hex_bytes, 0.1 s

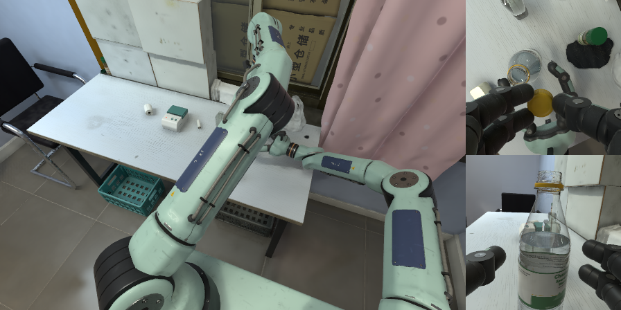R 76 730 696, -85 5 53, 53 0 85, 84, tips 0 -54 177, 15 53 178, -15 52 178. L 94 595 718, 0 100 0, 73 0 68, 19, tips 0 21 175, 15 -19 177, -15 -22 177. Camera 852, 0 78 62, 100 0 0

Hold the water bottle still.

7F77FB8437FF8008007288008008008008008008008008007FE8018008008007F1F93800800800800800800800800800
